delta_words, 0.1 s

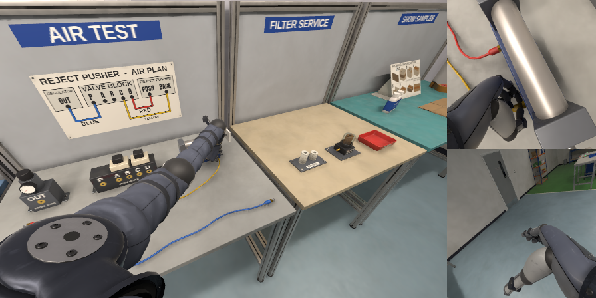R 521 123 -62, 61 57 55, 67 0 -74, 96, tips 15 -12 123, 21 106 124, 4 106 125, -13 107 122, -28 104 102. L -36 607 723, 38 78 49, 74 -58 34, 1, tips 14 -35 105, 18 -59 108, 7 -45 63, -10 -43 56, -22 -42 51. Base. Head 37 38. Camera 646, 0 62 79, 100 0 0

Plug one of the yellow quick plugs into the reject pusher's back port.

R left 1 away 4 tipaway 0 L left 3 away 4 tipaway 0 close 1t506483490i504519488m500500500r500501500l501501500 B500500500
